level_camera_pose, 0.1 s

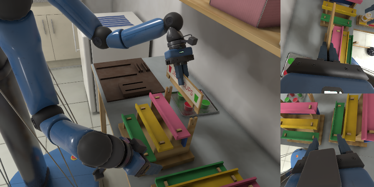R 52 541 401, 59 70 40, 56 0 -83, 64. L 184 449 689, 22 80 -56, -94 2 -33, 10. Base. Camera 738, 3 60 80, 100 -5 0
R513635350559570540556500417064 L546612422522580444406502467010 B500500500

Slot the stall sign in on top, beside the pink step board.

L546614415520580443406500467000
